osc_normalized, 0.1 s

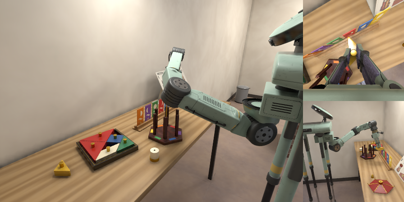R 725 -180 205, 26 -16 -95, -52 -85 0, 15. Base. Camera 230 751 517, 53 -78 -34, -83 -56 0

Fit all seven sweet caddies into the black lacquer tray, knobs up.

[0.002, 0.165, 0.018, -0.010, -0.009, 0.128, 0.85, 0.000, 0.000, 0.000]
